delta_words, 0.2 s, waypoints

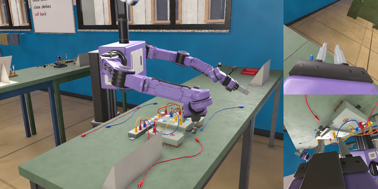R 205 462 1139, -7 68 73, -100 1 -10, 48. L 620 469 1564, 86 50 -12, -14 1 -99, 27. Base. Camera 605, -1 29 96, 100 3 0

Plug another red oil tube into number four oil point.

R right 2 up 1 away 2 tipaway 0 L right 1 down 1 away 2 tipaway 0 B500500546
